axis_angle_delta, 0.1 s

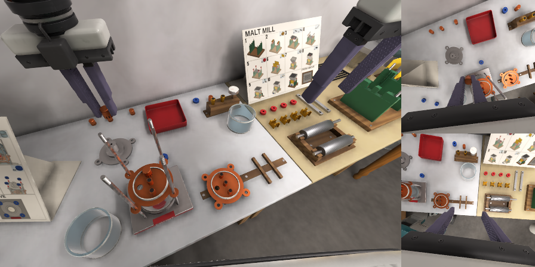R 403 -279 318, 13 4 -99, 26 -97 0, 83. L 438 187 265, 1 0 -100, 13 -99 0, 20. Base. Head -4 51. Camera 146 -5 523, 63 -4 -78, -7 -100 0

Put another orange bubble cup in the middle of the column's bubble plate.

right position: 0.0 0.0 0.0
left position: -4.1 -2.9 3.7; rotation: -0.18 0.21 -0.96 2.6; gripper: 1.4
base: 0.0 0.0 0.0
